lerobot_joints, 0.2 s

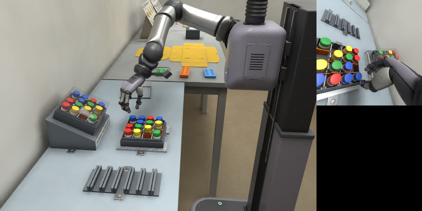R joints 109 24 65 114 -116 -43 61, 444 98 88, 2 1 -100, 71 71 2, 25, tips 13 21 104, 20 58 105, 6 59 105, -9 34 55. Torso joints 718. Base. Camera 264 992 533, 9 -90 -43, -100 -10 0
{"j1.pos": 109.1, "j2.pos": 24.3, "j3.pos": 65.3, "j4.pos": 114.4, "j5.pos": -116.1, "j6.pos": -42.9, "j7.pos": 60.7, "grip.pos": 31, "thumb_x.pos": 12.7, "thumb_y.pos": 20.7, "thumb_z.pos": 104.3, "index_x.pos": 19.7, "index_y.pos": 58.4, "index_z.pos": 105.4, "middle_x.pos": 5.6, "middle_y.pos": 58.8, "middle_z.pos": 105.1, "ring_x.pos": -8.7, "ring_y.pos": 33.8, "ring_z.pos": 54.9, "t1.pos": 718.0, "forward.pos": 0.0, "left.pos": 0.0, "turn_left.pos": 0.0}

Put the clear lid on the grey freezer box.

{"j1.pos": 112.9, "j2.pos": 34.2, "j3.pos": 62.7, "j4.pos": 118.5, "j5.pos": -111.1, "j6.pos": -40.4, "j7.pos": 52.1, "grip.pos": 31, "thumb_x.pos": 12.3, "thumb_y.pos": 20.5, "thumb_z.pos": 104.4, "index_x.pos": 19.7, "index_y.pos": 58.3, "index_z.pos": 105.4, "middle_x.pos": 5.6, "middle_y.pos": 58.8, "middle_z.pos": 105.1, "ring_x.pos": -8.7, "ring_y.pos": 33.7, "ring_z.pos": 55.7, "t1.pos": 718.2, "forward.pos": 0.0, "left.pos": 0.0, "turn_left.pos": 0.0}
